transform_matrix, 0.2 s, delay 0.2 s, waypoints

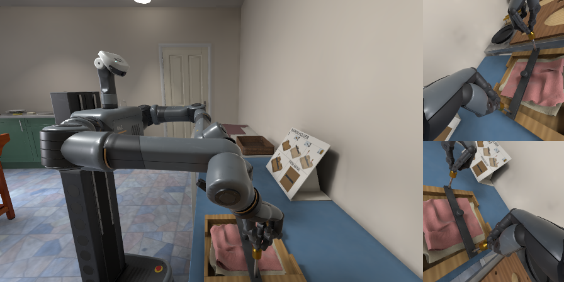R 681 -390 153, 4 0 -100, 69 72 3, 0, tips 17 41 123, 24 52 125, 6 50 123, -13 41 63. L 621 -135 150, 3 -2 -100, -92 39 -3, 0, tips 16 -38 124, 24 -48 124, 6 -44 121, -13 -48 121. Base. Camera 646 -807 502, -18 95 -25, 98 18 0
right matrix: -0.721 0.692 0.043 0.681 0.692 0.722 -0.003 -0.390 -0.033 0.028 -0.999 0.153; gripper: 0.000; thumb: 0.017 0.041 0.123; index: 0.024 0.052 0.125; middle: 0.006 0.050 0.123; ring: -0.013 0.041 0.063
left matrix: -0.386 -0.922 0.030 0.621 -0.922 0.386 -0.016 -0.135 0.003 -0.033 -0.999 0.150; gripper: 0.000; thumb: 0.016 -0.038 0.124; index: 0.024 -0.048 0.124; middle: 0.006 -0.044 0.121; ring: -0.013 -0.048 0.121
base: 0.000 0.000 0.000

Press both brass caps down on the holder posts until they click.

right matrix: -0.721 0.692 0.037 0.683 0.692 0.722 0.002 -0.392 -0.025 0.027 -0.999 0.146; gripper: 0.001; thumb: 0.017 0.047 0.122; index: 0.024 0.048 0.124; middle: 0.006 0.048 0.123
left matrix: -0.387 -0.922 0.009 0.625 -0.922 0.387 -0.006 -0.137 0.002 -0.011 -1.000 0.146; thumb: 0.018 -0.046 0.121; index: 0.024 -0.046 0.123; middle: 0.006 -0.049 0.124
base: 0.000 0.000 0.001
